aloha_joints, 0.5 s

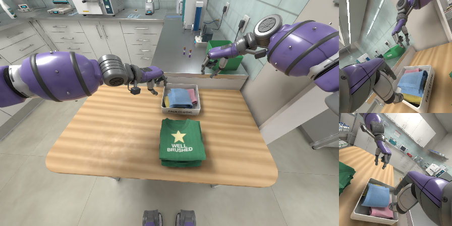R joints 105 44 -73 66 118 -65 -56, 621 -176 1016, 7 19 -98, 34 92 20, 14, tips 15 26 125, 16 67 125, 7 43 74, -10 40 66. L joints 110 46 -96 106 56 -29 33, 570 40 974, 24 -23 -94, -66 67 -33, 27, tips 15 -17 124, 15 -76 126, 6 -43 74, -10 -41 66. Torso joints 433. Base. Head 0 52. Camera 161 0 1309, 62 0 -78, 0 -100 0
[1.919, 0.809, -1.675, 1.849, 0.974, -0.502, 0.571, 0.28, 0.015, -0.017, 0.124, 0.015, -0.076, 0.126, 0.006, -0.043, 0.074, -0.010, -0.041, 0.066, 1.838, 0.760, -1.266, 1.146, 2.053, -1.143, -0.981, 0.14, 0.015, 0.026, 0.125, 0.016, 0.067, 0.125, 0.007, 0.043, 0.074, -0.010, 0.040, 0.066, 0.433, 0.000, 0.000, 0.000, -0.002, 0.902]

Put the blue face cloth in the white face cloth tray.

[2.061, 0.847, -1.748, 1.820, 1.394, -0.470, 0.202, 0.28, 0.015, -0.018, 0.124, 0.015, -0.076, 0.126, 0.006, -0.043, 0.075, -0.010, -0.041, 0.066, 1.838, 0.759, -1.266, 1.145, 2.053, -1.143, -0.982, 0.15, 0.015, 0.026, 0.125, 0.015, 0.067, 0.125, 0.007, 0.043, 0.075, -0.010, 0.040, 0.066, 0.433, 0.000, 0.000, 0.000, -0.001, 0.902]
